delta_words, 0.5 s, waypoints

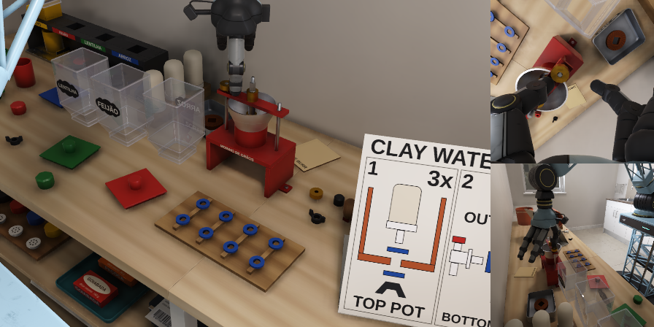R -8 516 1012, 0 100 0, -2 0 100, 58, tips 0 -41 176, 30 125 157, 0 40 178, -30 125 157. Camera 728, 1 59 80, 100 -2 0

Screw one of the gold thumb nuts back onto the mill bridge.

R left 18 near 20 tipaway 0 open 1t500499500i500500500m500500500r500499501
